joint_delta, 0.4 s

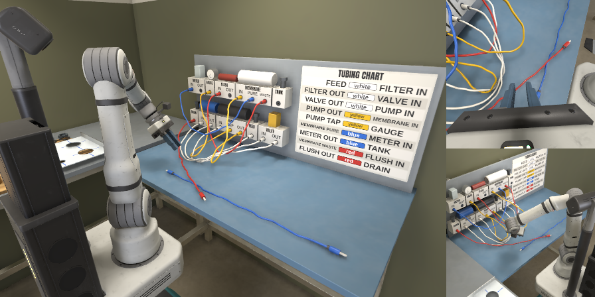R joints -47 -1 123 -36 75 126, 371 151 108, 28 -53 -80, -89 -45 -2, 22. Torso joints 281. Camera -255 -664 531, 68 61 -40, 66 -75 -2

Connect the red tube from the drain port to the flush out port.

R607423608537528588500
